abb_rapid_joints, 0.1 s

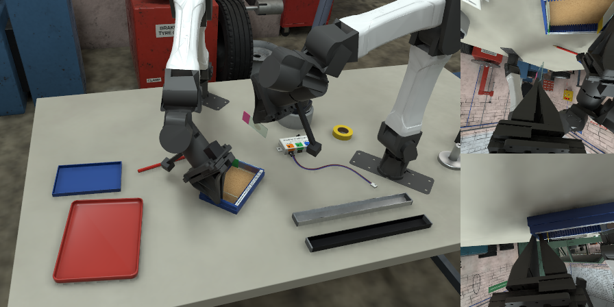R joints 31 31 94 31 51 -54, 412 8 21, -6 71 -71, -100 -7 1, 7. L joints 34 0 104 52 41 -60, 284 23 163, -20 -77 -60, 97 -26 1, 0. Camera 960 353 664, -68 -39 -62, -54 84 5
T_ROB_R: MoveAbsJ [31.3,31.0,94.1,30.6,50.8,-53.9], vmax, fine, tool0;
T_ROB_R: g_MoveTo 7.3;
T_ROB_L: MoveAbsJ [34.3,0.3,103.7,51.8,41.4,-59.7], vmax, fine, tool0;
T_ROB_L: g_MoveTo 0.0;

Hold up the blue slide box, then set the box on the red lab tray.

T_ROB_R: g_MoveTo 0.0;
